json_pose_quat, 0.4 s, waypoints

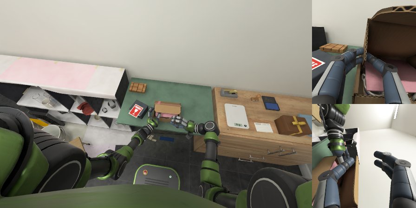R 441 -48 218, 19 98 4, -1 -4 100, 46, tips 0 -32 145, 12 31 146, -12 32 146. L 575 92 111, 100 2 2, 2 -100 2, 0, tips 0 8 145, 12 -7 146, -12 -7 146. Base. Camera 99 10 984, 51 8 -86, 15 -99 0
{"right": {"position": [0.441, -0.048, 0.218], "rotation": [0.069, 0.064, 0.688, 0.719], "gripper": 0.046, "thumb": [0.000, -0.032, 0.145], "index": [0.012, 0.031, 0.146], "middle": [-0.012, 0.032, 0.146]}, "left": {"position": [0.575, 0.092, 0.111], "rotation": [0.001, -0.699, -0.017, -0.715], "gripper": 0.000, "thumb": [0.000, 0.008, 0.145], "index": [0.012, -0.007, 0.146], "middle": [-0.012, -0.007, 0.146]}, "base": [0.000, 0.000, 0.000]}

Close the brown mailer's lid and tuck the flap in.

{"right": {"position": [0.448, -0.037, 0.241], "rotation": [0.079, -0.178, 0.791, 0.581], "gripper": 0.047}, "left": {"position": [0.575, 0.091, 0.110], "rotation": [0.001, -0.699, -0.016, -0.715], "thumb": [0.000, -0.005, 0.139], "index": [0.012, 0.005, 0.140], "middle": [-0.012, 0.003, 0.141]}}
